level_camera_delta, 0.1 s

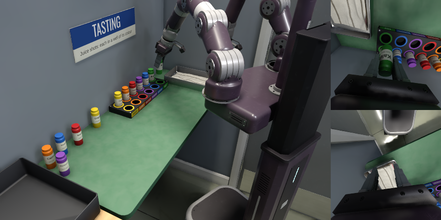R 297 556 1278, 0 100 0, -67 0 -74, 44. L -25 563 1335, -30 94 16, -47 0 -88, 36. Base. Camera 706, 1 54 84, 100 -2 0

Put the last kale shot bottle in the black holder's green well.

R500500500 L507524506501500500495 B500500500
